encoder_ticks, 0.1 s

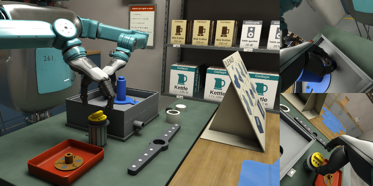R joints 92 53 -86 121 -129 77 -109, 515 -201 131, 0 0 -100, 100 1 0, 68, tips 15 5 124, 23 88 126, 6 88 125. L joints 87 37 -87 115 92 -56 -21, 393 30 95, 0 1 -100, 8 100 1, 19, tips 20 -29 124, 23 -64 125, 5 -62 125. Torso joints 270. Base. Camera 932 -725 348, -45 85 -26, 88 47 3
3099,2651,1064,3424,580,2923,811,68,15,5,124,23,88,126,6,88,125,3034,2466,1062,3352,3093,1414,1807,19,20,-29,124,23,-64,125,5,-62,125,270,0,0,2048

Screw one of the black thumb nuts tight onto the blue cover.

3099,2652,1065,3425,581,2923,811,68,15,5,124,23,88,126,6,88,125,3024,2405,1089,3243,3250,1298,1491,4,15,-51,117,22,-52,121,6,-53,121,270,0,0,2048
